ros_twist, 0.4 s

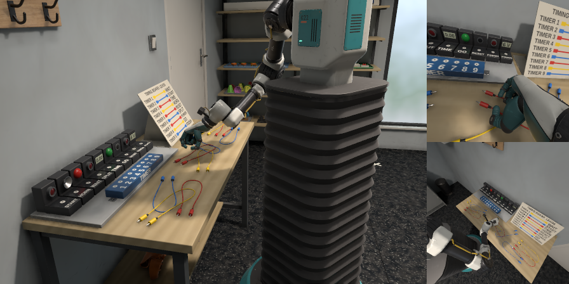R 253 -466 776, 38 13 -91, 31 -95 0, 11, tips 17 28 106, 17 66 108, 6 43 74, -10 40 66, -22 39 60. Base. Camera 957 726 1307, -54 -77 -34, -81 58 -3

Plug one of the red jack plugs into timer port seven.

twist: {linear: {x: 0.012, y: 0.005, z: -0.018}, angular: {x: 0.00, y: 0.00, z: 0.00}}
gripper: {position: 0.011}
thumb: {thumb_x: 0.000, thumb_y: 0.000, thumb_z: 0.000}
index: {index_x: 0.000, index_y: 0.000, index_z: 0.000}
middle: {middle_x: 0.000, middle_y: 0.000, middle_z: 0.000}
ring: {ring_x: 0.000, ring_y: 0.000, ring_z: 0.000}
little: {little_x: 0.000, little_y: 0.000, little_z: 0.000}
cmd_vel: {linear: {x: 0.000, y: 0.000}, angular: {z: 0.000}}
